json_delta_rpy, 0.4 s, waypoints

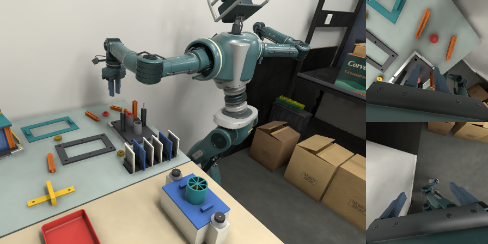R 101 -469 217, 0 0 -100, -98 -18 0, 110. L 342 460 149, -1 1 -100, 25 -97 -1, 33. Base. Camera -506 1112 613, 50 -72 -49, -78 -61 11

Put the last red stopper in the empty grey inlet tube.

{"left": {"position": {"x": 72.7, "y": 10.8, "z": -83.8}, "rotation": {"roll": 0.5, "pitch": -0.4, "yaw": -0.9}}}
